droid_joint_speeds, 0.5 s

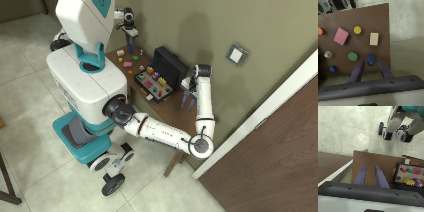R joints 111 71 -87 116 -74 108 -131, 368 -334 197, 0 0 -100, 4 100 0, 30. L joints 92 51 -94 80 89 -82 27, 559 336 55, 10 -1 -99, 5 100 0, 50. Torso joints 292. Base. Camera -204 -559 980, 48 33 -81, 71 -69 14

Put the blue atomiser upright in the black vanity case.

[0.00, 0.00, 0.00, 0.00, 0.00, 0.00, 0.00, 0.77, 0.00, 0.00, 0.00, 0.00, -0.01, 0.00, 0.01, 0.89, 0.000, 0.000, 0.000, 0.000]
